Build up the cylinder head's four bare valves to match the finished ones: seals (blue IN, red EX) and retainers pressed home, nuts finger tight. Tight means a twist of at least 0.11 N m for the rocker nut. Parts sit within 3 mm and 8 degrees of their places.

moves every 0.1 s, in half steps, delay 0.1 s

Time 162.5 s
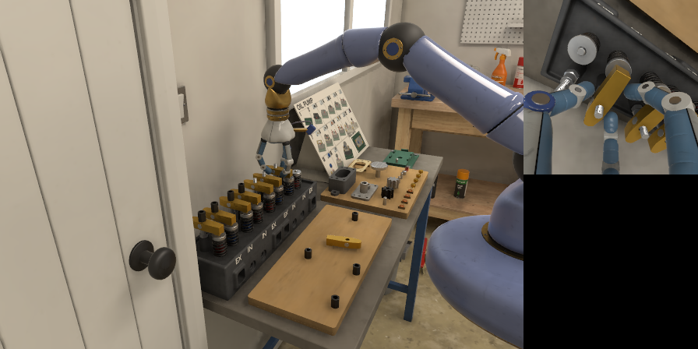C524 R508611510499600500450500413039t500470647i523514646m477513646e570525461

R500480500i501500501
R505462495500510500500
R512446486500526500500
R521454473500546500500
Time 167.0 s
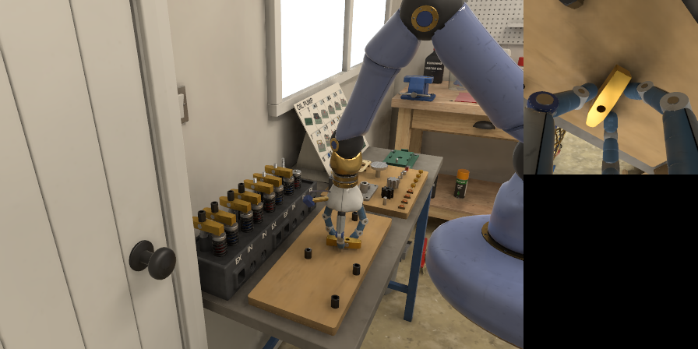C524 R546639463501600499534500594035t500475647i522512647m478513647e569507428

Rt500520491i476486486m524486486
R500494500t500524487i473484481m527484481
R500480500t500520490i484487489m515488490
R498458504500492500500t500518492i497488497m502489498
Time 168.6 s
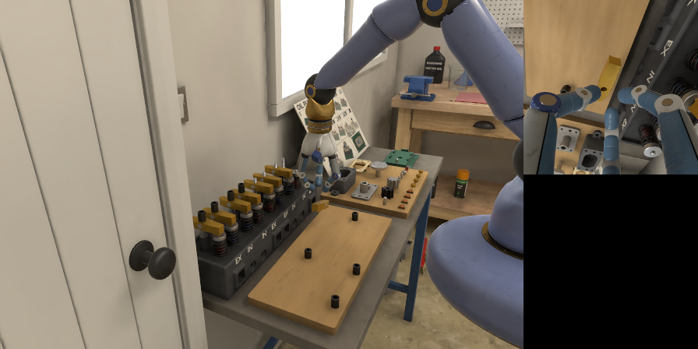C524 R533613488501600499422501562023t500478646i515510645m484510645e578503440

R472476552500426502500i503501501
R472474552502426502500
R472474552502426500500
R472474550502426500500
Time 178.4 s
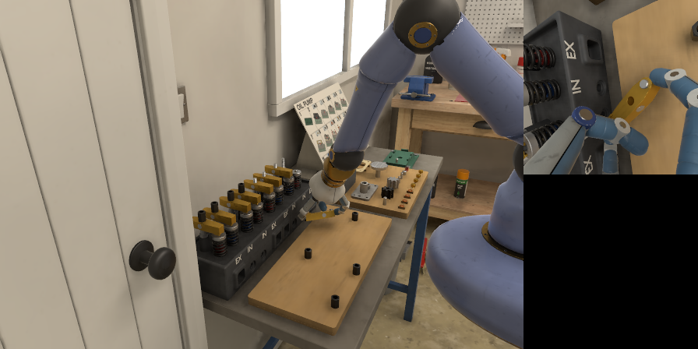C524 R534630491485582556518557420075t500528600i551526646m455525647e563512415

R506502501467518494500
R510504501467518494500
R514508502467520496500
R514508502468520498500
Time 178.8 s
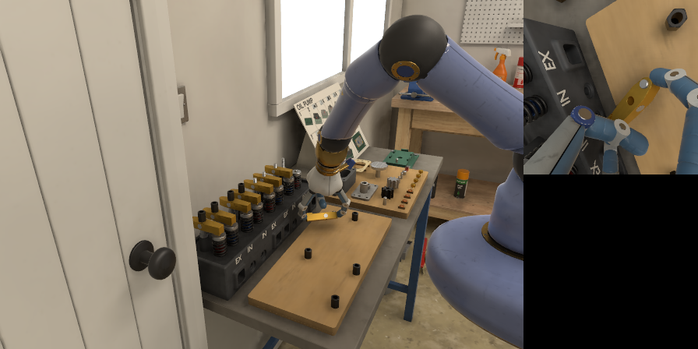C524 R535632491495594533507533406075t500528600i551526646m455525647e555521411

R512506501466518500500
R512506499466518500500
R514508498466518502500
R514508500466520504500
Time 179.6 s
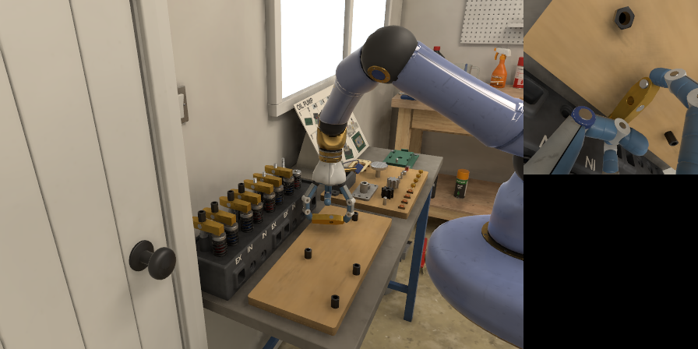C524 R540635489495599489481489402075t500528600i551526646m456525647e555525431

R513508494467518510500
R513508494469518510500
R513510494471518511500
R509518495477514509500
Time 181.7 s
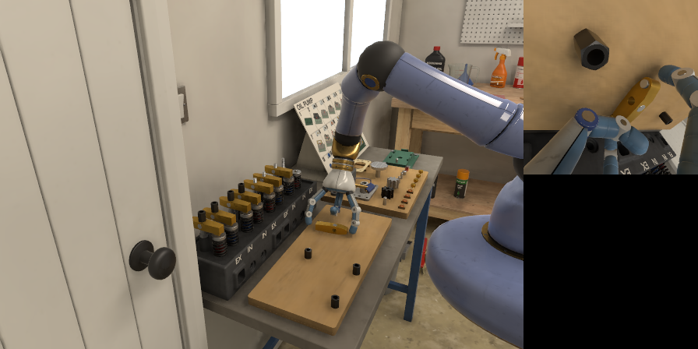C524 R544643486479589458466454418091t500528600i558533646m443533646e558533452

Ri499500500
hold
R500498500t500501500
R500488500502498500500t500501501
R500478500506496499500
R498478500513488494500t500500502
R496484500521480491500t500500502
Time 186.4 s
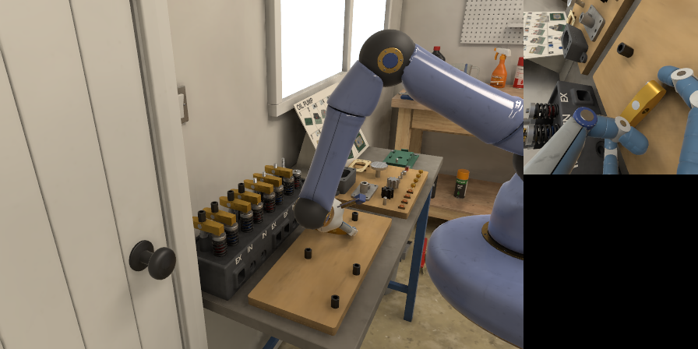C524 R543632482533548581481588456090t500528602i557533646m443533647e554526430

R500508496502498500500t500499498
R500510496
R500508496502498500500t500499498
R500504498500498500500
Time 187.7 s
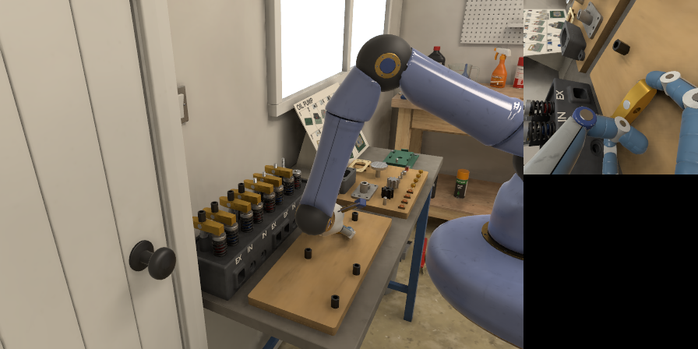C524 R543634481532547582482588456077t500528601i546526647m449528647e552528429

Ri499503499m513496499
Ri498503499m514496499
Ri495501500
Ri490498501m510499501
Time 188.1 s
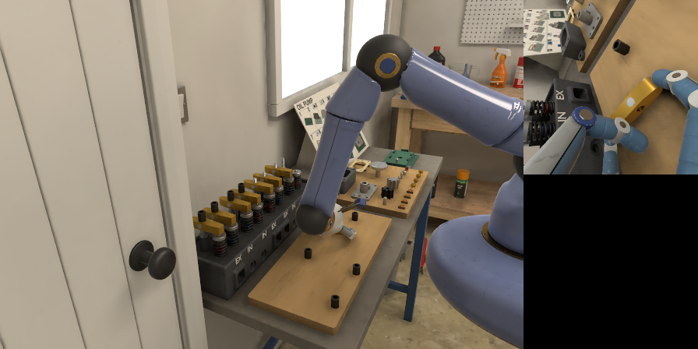C524 R543634481532547582482588456077t500529602i551530646m456526646e552528429

hold
hold
R500498500
R500488500
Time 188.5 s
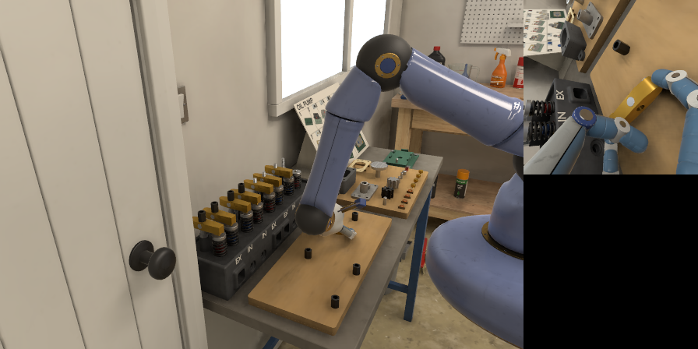C524 R543634481532547582482588456077t500529602i551529646m455526647e552528429

R502480500498502500500
R502480504487508506500
R503486506477514511500
R503492510471516513500
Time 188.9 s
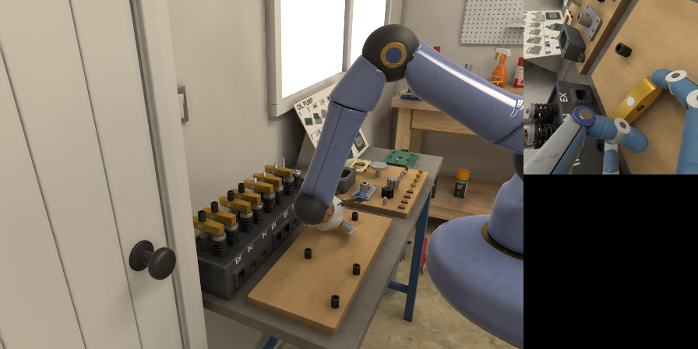C524 R543631481533553578478585452077t500529602i551529646m455526647e555524430

R505498507470516516500
R505500507472518517500
R505500507472518517500
R505502507472518517500
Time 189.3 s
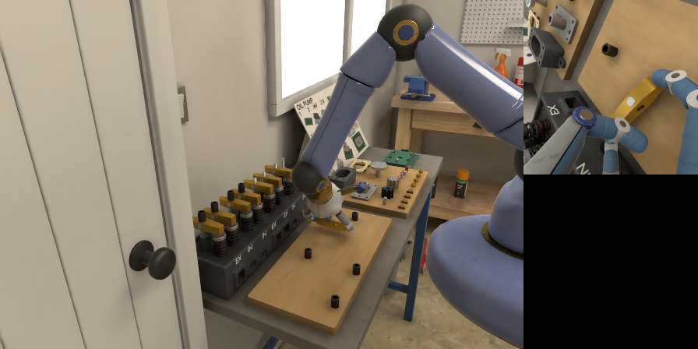C524 R544631482535574558460568438077t500529602i551529646m455526647e565515440

R507502507472518519500
R507502505472518521500
R506502503472516521500
R506502503474516521500
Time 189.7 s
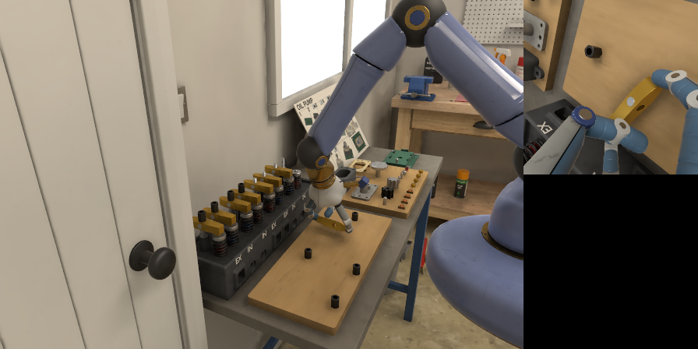C524 R545632482530587540444550434077t500529602i551529646m455526647e571512446

R508504503475518523500
R508504503475518525500
R506506503475516525500
R506506501477516525500
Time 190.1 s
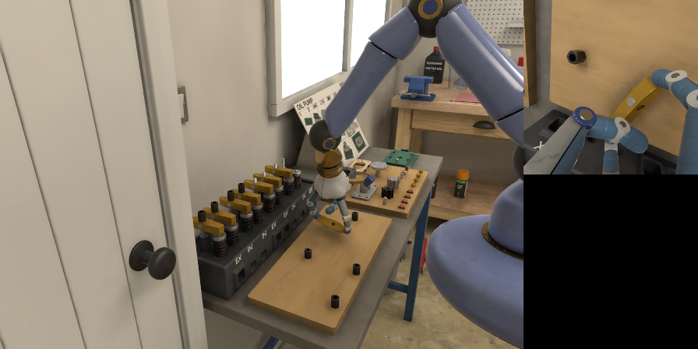C524 R546634482518596521429527435077t500529602i551529646m455526647e581508453

R508506501479518527500
R508506499479518527500
R508508499479518527500
R508508499479518529500
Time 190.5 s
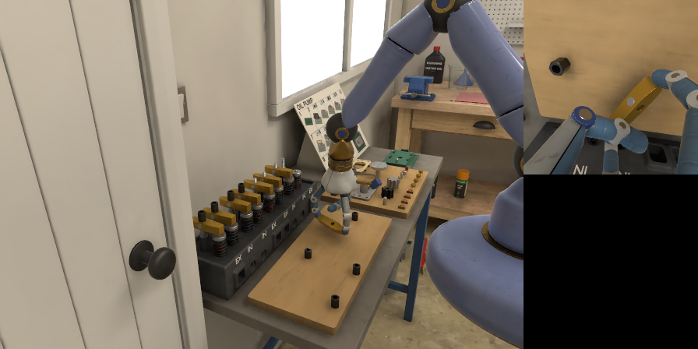C524 R547635481501600505418503442077t500529602i551529646m455526647e591507460

R508508497481516530500
R505508495483516530500
R505510495483518530500
R505510495483518530500
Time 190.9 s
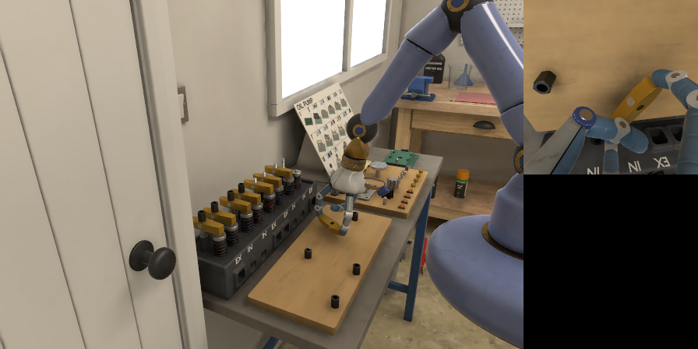C524 R547637481479598494414479454077t500529602i551529646m455526647e603508469

R504510496486516532500
R503514494487514530500
R504520496491512523500
R502522496494508515500
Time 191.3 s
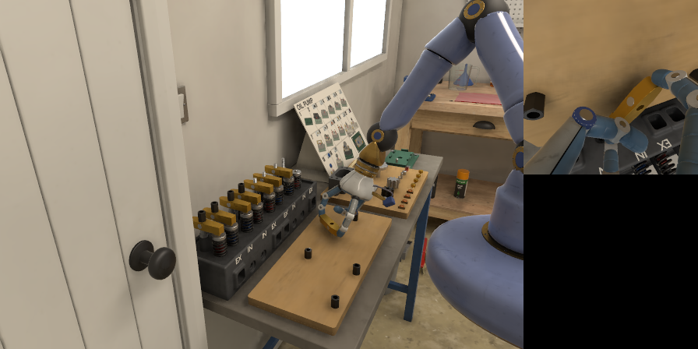C524 R547640479457590489416456468076t500529602i551529646m455526647e620516480

R500518498
R500510498
hold
hold
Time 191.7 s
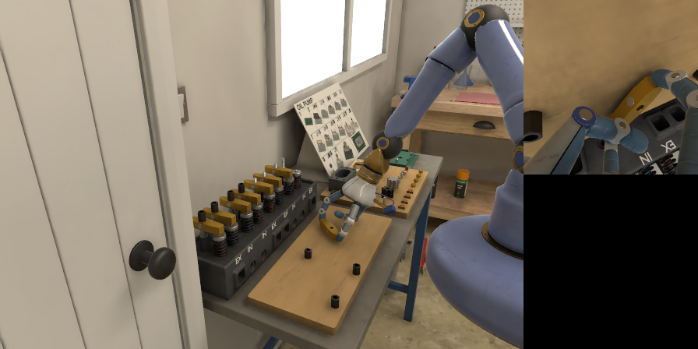C524 R547642479454588489417453470077t500529602i551529646m455526647e621519482

hold
Ri510505500m490506500
Ri511506500m484509499
R500500500i513507499m479512497
Ri510506499m485508498
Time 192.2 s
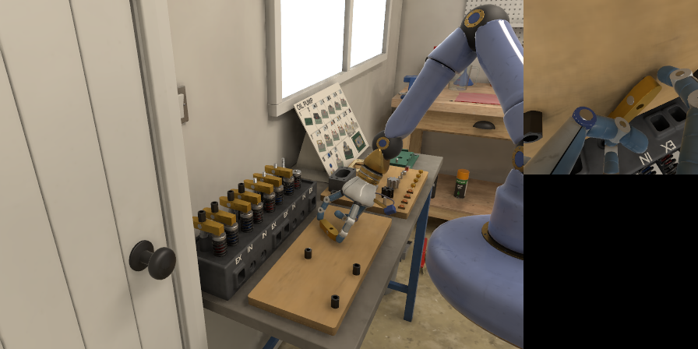C524 R547642479454588488417453470090t500529602i559534647m445532648e621519482

Ri505503500m491505499
Rm498501501
Rt500499499
Rt500499497i499500500m502499501
Rm501499500
hold
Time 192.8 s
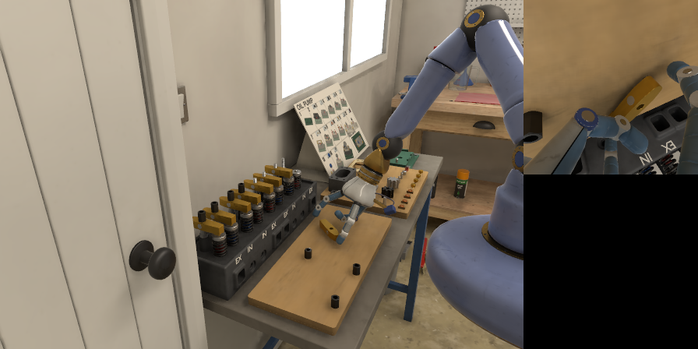C524 R547643479454588488417453470102t500528600i565538647m435538647e621519482

hold
R500488500t500490517i497498500m502499500
R500474500t500456543i493495500m507496500
R498456498502500496500t500444544i489494500m510494500
R494444497501500490500i490494500m510494500
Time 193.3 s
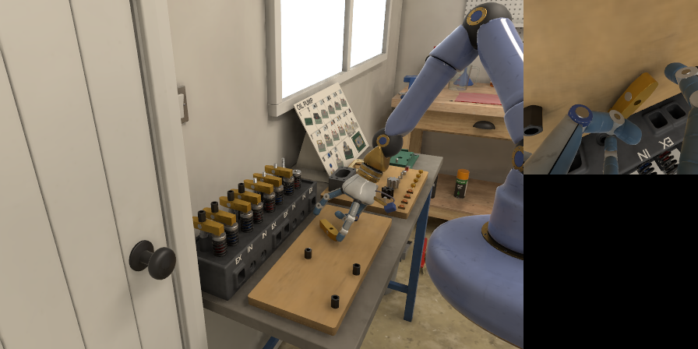C524 R547640479455588489417453470091t500517618i562536647m438536647e622518481

R485450494504500479500i489494500m510494500
R477466493507500471500t500460502i489494500m510494500
R471478493508502467500t500468500i489494500m510494500
R473482493508504465500t500480499i489494500m510494500
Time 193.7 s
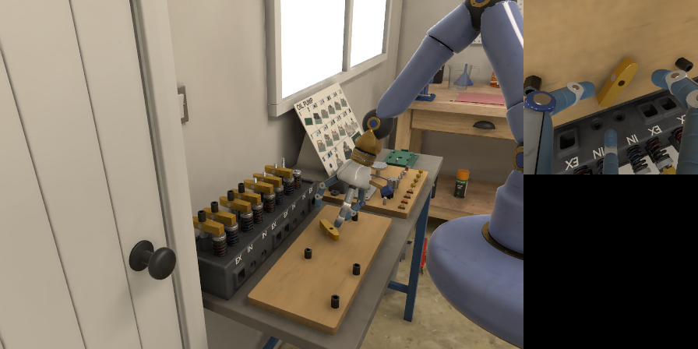C524 R545630478467594491411466469083t500465648i549528646m450529647e614507470

R475486493510504465500t500504499i490494500m510494500
R475488493510502467500t500513499i490494500m510494500
R477492495509502473500t500512500i490494500m510494500
R486496498506502479500t500512500i490494500m511494500
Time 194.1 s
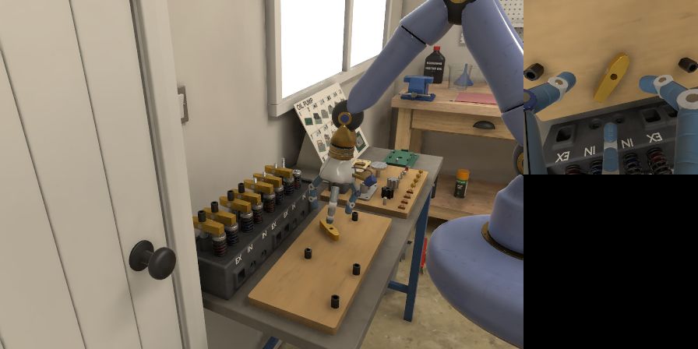C524 R540627477491600498405490470075t500450647i537522647m461522647e597504460

R494498499t500512500i496497500m510495500
R498498498502500496500t500512500i496497500m505498500
R500500500t500506500i497498500m504498500
Rt500505500
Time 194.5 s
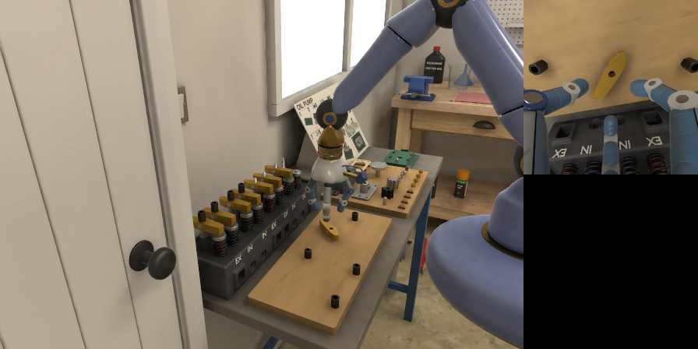C524 R539627477500600500405500470049t500467647i529516647m472516647e591505457

Rt500507498i491495497m510494497
Rt500502500i499500500m501499500
R500506500
R500518500m496502501
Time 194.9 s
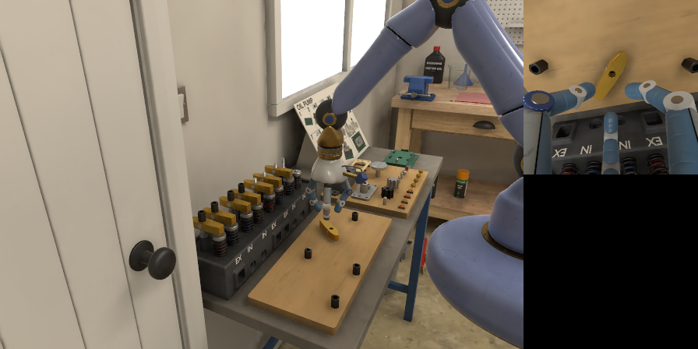C524 R539627477500600500405500470037t500472646i523513645m478513645e591505458

R500534498502500500500
R500548498
R500548498
R500536500
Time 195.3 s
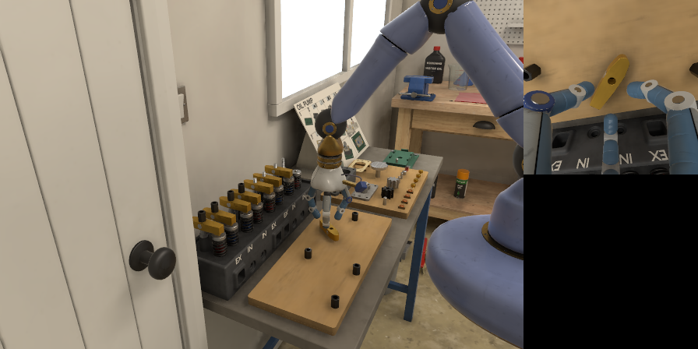C524 R539634477501600501405501470043t500470647i526515646m475515646e588508459

R500520500
R500508500
hold
hold
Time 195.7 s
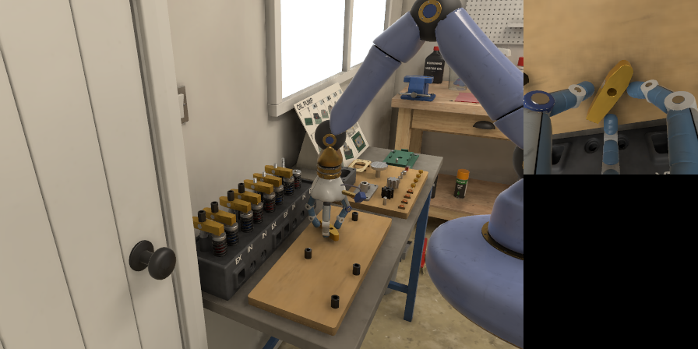C524 R539639477501600501405501470043t500470647i526515646m474515646e585511461

hold
Rt500505500i496498500m504498500
hold
Rt500505500i496497500m504498500
Rt500505500i496497500m504498500
Rt500501500i499499500m501499500
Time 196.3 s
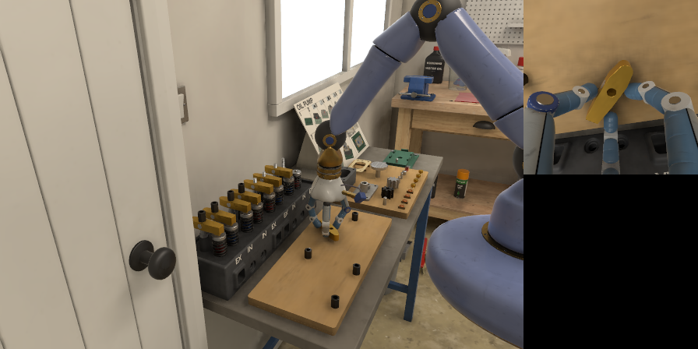C524 R539639477501600501405501470035t500475647i522513646m478513646e585511461

Rt500511495i487493494m513493494
Rt500522489i474485484m526485484
Rt500528484i468481477m531481477
R500492500t500526486i479483485m521483485
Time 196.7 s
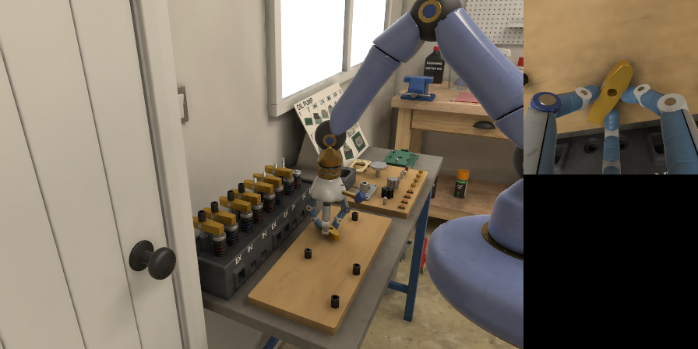C524 R539639477501600501405501470017t500478646i509510642m491510642e585511461

R500480500t500524488i492484493m508485493
R502456500t500521490i497486496m503486496
R502428502t500519492i501487498m500487498
R499408506500510500500t500516493i505488499m496488499
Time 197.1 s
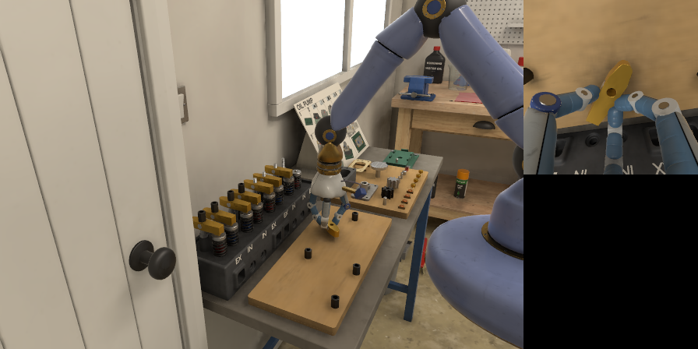C524 R539634477500600501405501470014t500478646i506510641m494510641e587508459

R492400519500528500500t500514494i508490501m492490501
R483412530498546500500t500512495i510493502m490493502
R479438543498562500500t500510496i510496503m490496503
R476460549498572500500t500509497i508497502m492497502e491508507
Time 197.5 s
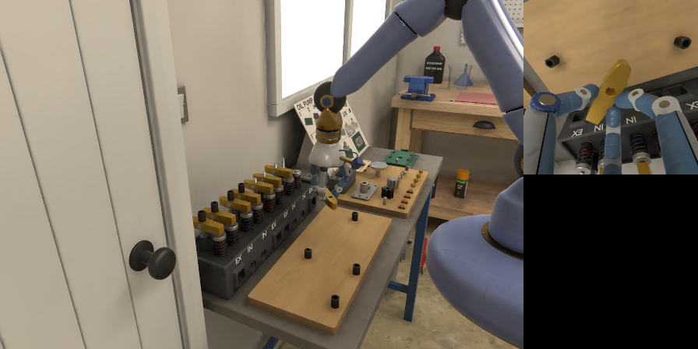C524 R537615480500600501401500488017t500476647i510509643m490509643e594501453

R476474551500574500500
R476480551500576500500t500511496i502494500m498494500
R476482549500574502500t500513495i501493499m499493499
R476480549500574502500t500512495
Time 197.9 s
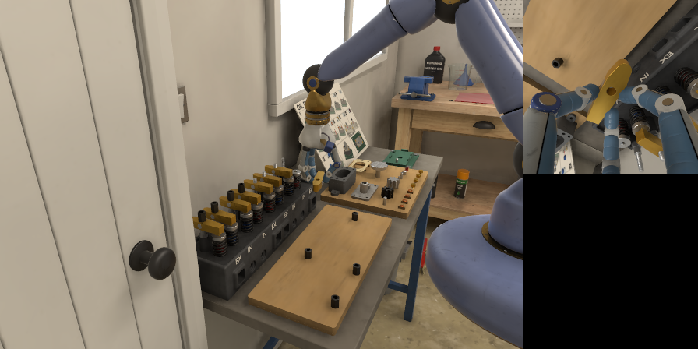C524 R532609491501600500409501541024t500477647i515510645m485510645e591503455

R478480549500574500500t500510496i501494499m499494499
R476480549502574500500t500509496i502495499m498495499
R476482549502574502500i502496500m497496500
R476480551500574502500t500508497
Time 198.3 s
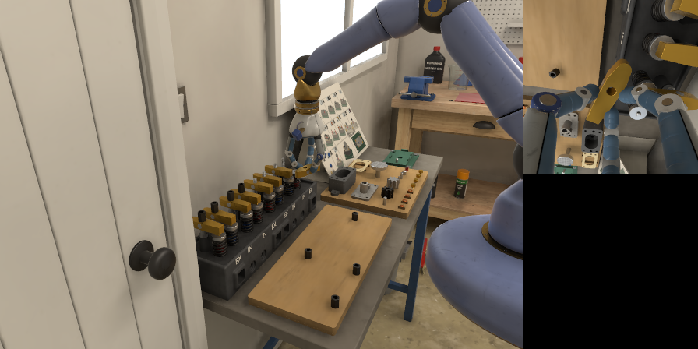C524 R527604501501600500444501583023t500477647i515510645m485510645e585508457

R476480551500574502500t500511496i500494499m500494499
R476482549502574500500t500514494i498493498m502492498
R477482547502574500500t500512495i499493498m501493498
R478484549502574502500t500511495i500493498m500493498
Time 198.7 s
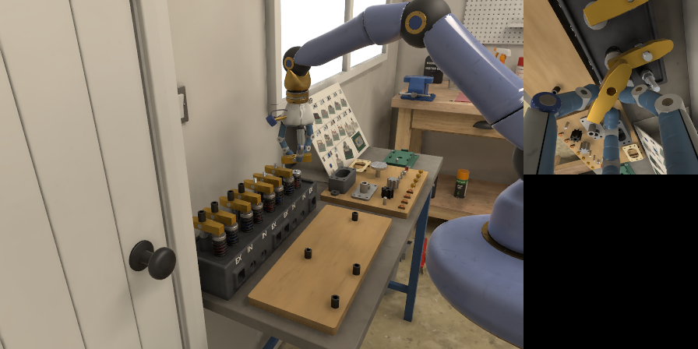C524 R521600512501600500496500600023t500477647i515510645m485510645e579515460

R478488549500570502500t500510496i501494499m499494499
R480498539500556500500
R489510525502538500500t500512495i500493498m500493498
R495512513502520502500m501492498
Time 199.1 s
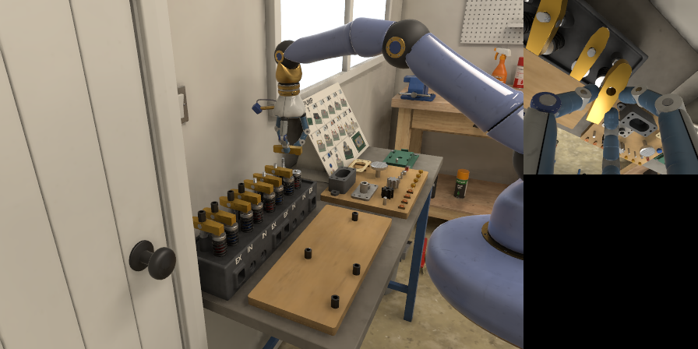C524 R517598522501600499544500590023t500477647i515510645m485510645e573526464

R498504504
Rt500513494i499492498
Rt500514494i499491498m502491498
hold
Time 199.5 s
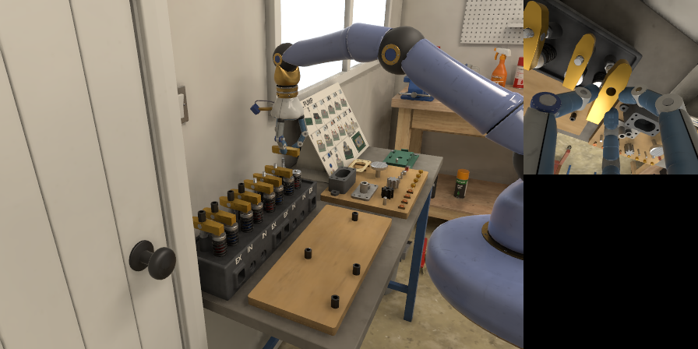C524 R516600523501600500552500585023t500477647i515509645m485509645e572527465

R502502500500502502500t500515494i498491498
R502508498500504504500t500514494i499491498
R502514498500504504500i499492498m501492498
R502518500t500513494i500493498m500493498
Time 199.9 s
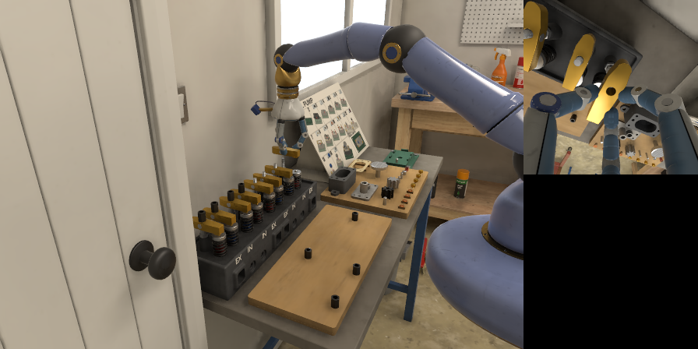C524 R516601523499600500553500585023t500477647i515509645m485509645e572526465

R502524500t500512495i501494499m499494499
R500530500t500511496
R500530500500500502500t500512495
R500528500i500493499m500493499
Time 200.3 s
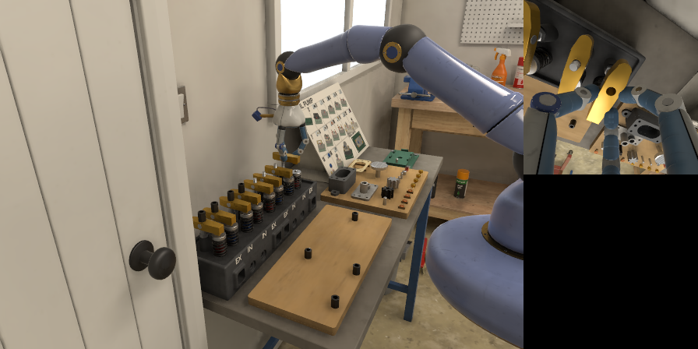C524 R516606523499600500554500584023t500477647i515509645m485509645e572527465

R500520500i500494499
R500516500
R500510500t500511496i501494499m499494499
Ri501495499
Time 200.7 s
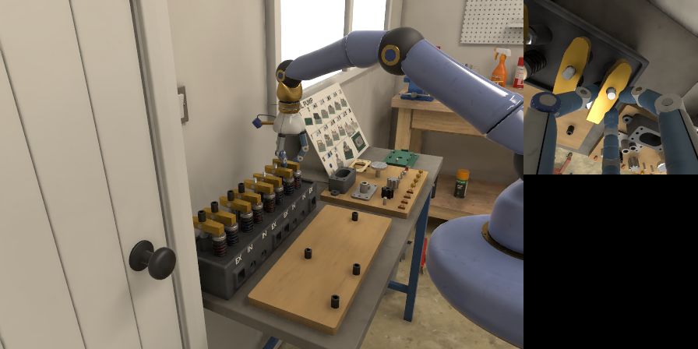C524 R516611523498600500554501584023t500477647i515509645m485509645e572528466

Rt500510496i502495499m498495499
Ri502496499
Rt500509496
Rt500505498i501498500m499498500
Rt500500501i500500501m500500501
Rt500499500i501500500m499500500
Rt500498500i502500500m498500500
R500502500t500498499i503501500m497501500
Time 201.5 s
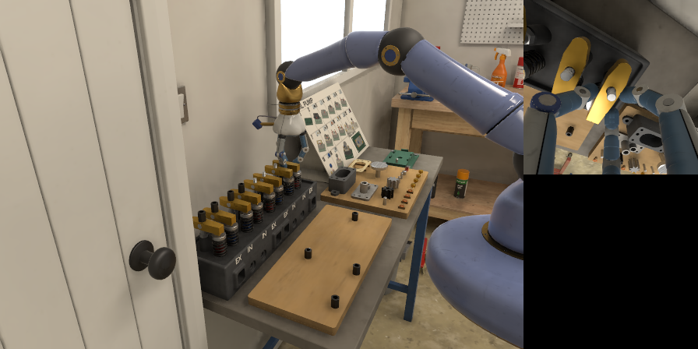C524 R516611523498600500554501584026t500475647i516510645m485510645e572528466

Rt500497499i503501500m497501500
Rt500496500i506503501m493503501
Rt500498500i506503501
Rm494502501
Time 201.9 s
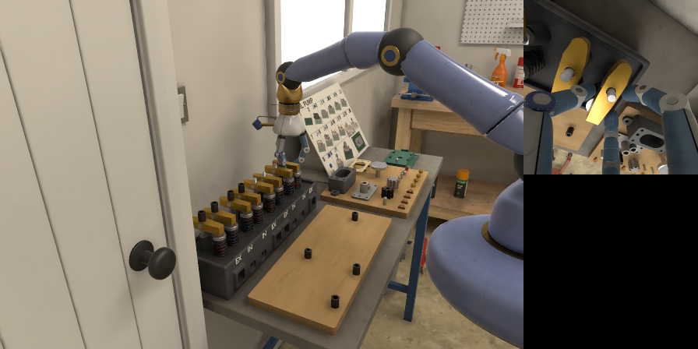C524 R516612523498600500554501584034t500471647i520512645m480512645e572528466

hold
R502492500m498501501
R502480500
R507464495500492500500
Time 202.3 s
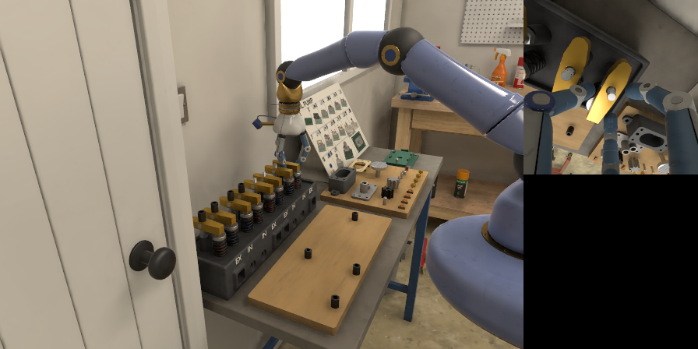C524 R516610523498600500554501584040t500471647i524514646m476514646e572528466

R519446488500480498500
R537454475502462498500
R554484463502442498500e550434480
R563510456500430498500
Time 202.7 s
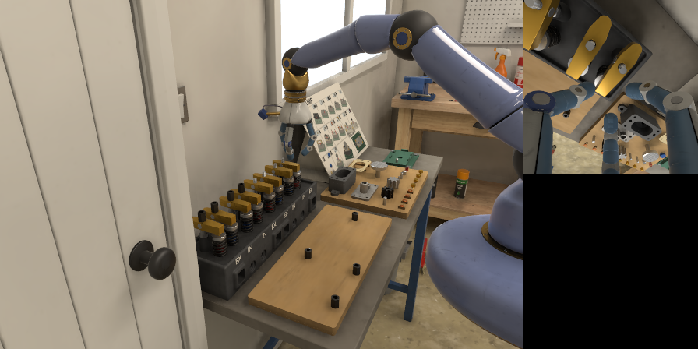C524 R524602518498600501529499596041t500471647i524514646m475514647e579516462

R567524456500426498500
R567530454500426498500
R569532454500428496500
R569532456500428496500
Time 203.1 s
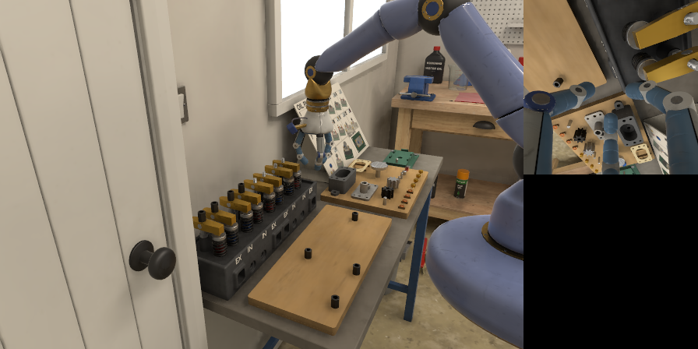C524 R536607510499600501482499598041t500471647i524514646m475514647e587508459

R567532456500428496500
R567532454500426496500
R567536454500426498500
R562542458498434498500
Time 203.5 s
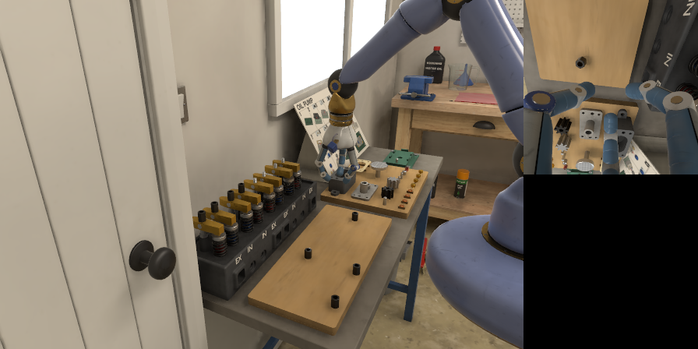C524 R551615500500600501434499575041t500471647i524514646m475514647e596502456

R550548466498444496500
R534548478500462498500
R519540488500480498500
R509524495
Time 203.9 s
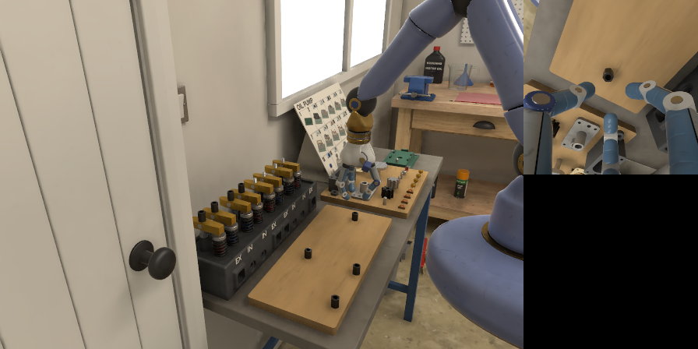C524 R560625493500600501412500547041t500471647i524514646m475514647e601500457

R502510498498498500500
hold
R500500500500500500500
hold
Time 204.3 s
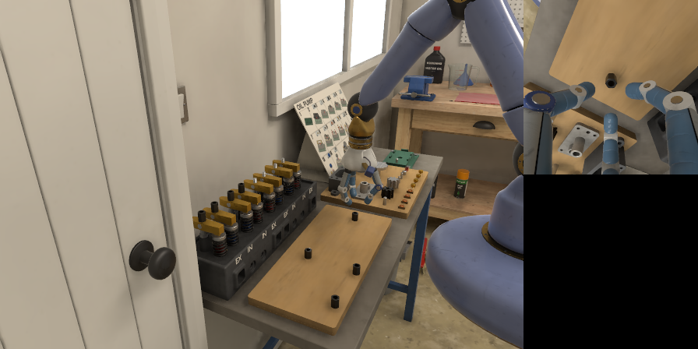C524 R561627493501600500411501545041t500471647i524514646m475514647e600502459

hold
R500512500t500505500i497498501m505497500
R500526500
R498542500t500505500i496498500
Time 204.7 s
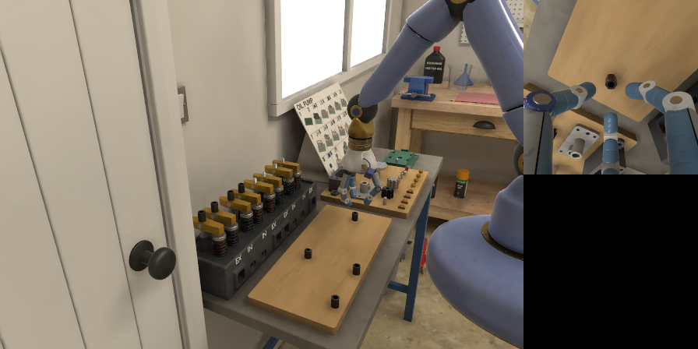C524 R561629493501600500411501546037t500473647i523514647m477513647e600502459

R498550500t500504499i495497498m504497498
R500544500502500500500t500513495i484490492m516491492
R502530500t500504498i496497498m505497498
R502514500t500509496i488493494m512493494
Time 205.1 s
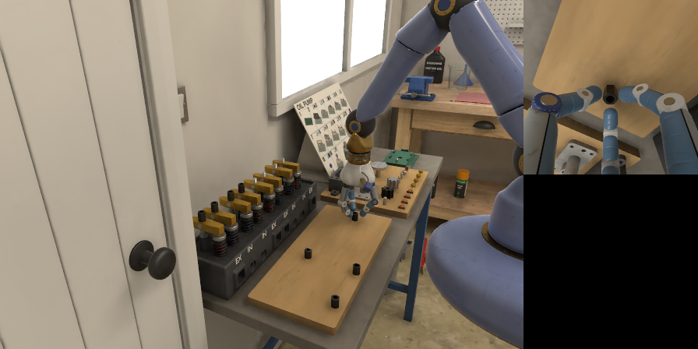C524 R561638493501600501411501546013t500484644i512507643m488507643e595508464

Rt500494503i507504504m493504504
R500500500t500494504i508505505m491505505
Rt500493504i509506505m490506505
Rt500500501i501501502m499501502
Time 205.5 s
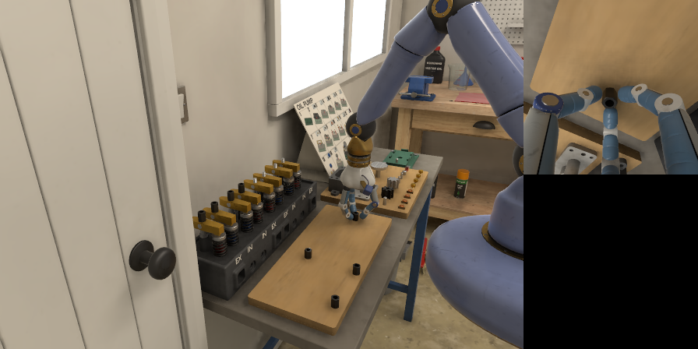C524 R561639493501600501411501546028t500478647i519511647m481511647e594508464

Rt500507500i495497500m505497500
Rt500507499i494496499
Rt500507499i494496499m506497499
Rt500505498i494496497m506497497
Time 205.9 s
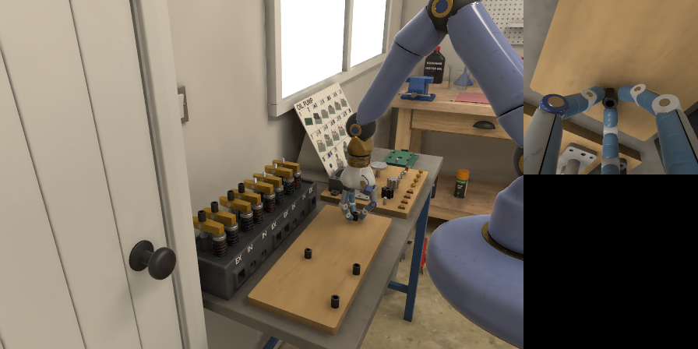C524 R561639493501600501411501546018t500484647i515509647m485508647e594508464

Rt500513494i484491491m516491491
R500498500t500503499i496498498m504497498
R500488500t500510495i487493493m513493493
R498472500500498500500t500517491i478488486m521488486
